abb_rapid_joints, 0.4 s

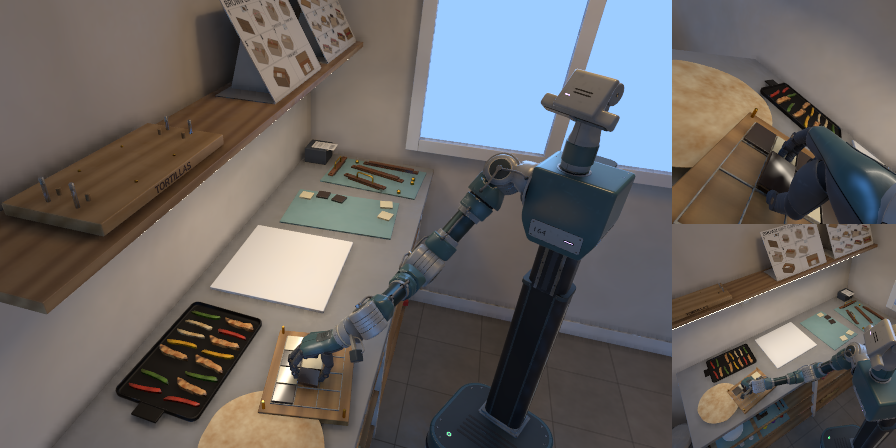R joints 36 16 -19 69 -16 -74 67, 695 -289 44, 18 -8 -98, 60 -78 17, 47, tips 15 15 124, 23 77 125, 7 77 125, -11 43 56, -22 42 51. Torso joints 795. Base. Camera 1262 296 1009, -63 -57 -53, -69 73 3
MoveAbsJ [36.0,16.4,-19.4,69.0,-15.9,-74.1,67.3], vmax, fine, tool0;
g_MoveTo 47.2;
Set_thumb [15.2,14.6,124.1];
Set_index [23.0,76.8,125.1];
Set_middle [7.2,76.9,125.0];
Set_ring [-10.5,43.2,56.0];
Set_little [-22.1,42.1,50.6];
Set_torso [795.4];
Set_base [0.0,0.0,0.0];

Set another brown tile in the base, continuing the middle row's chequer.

MoveAbsJ [34.5,16.7,-19.2,71.3,-15.9,-75.0,67.4], vmax, fine, tool0;
g_MoveTo 32.3;
Set_thumb [16.0,28.5,122.2];
Set_index [22.1,69.1,124.2];
Set_middle [6.5,70.5,123.1];
Set_ring [-10.8,43.5,56.0];
Set_little [-21.7,42.1,50.5];
Set_base [-0.1,-0.2,0.0];
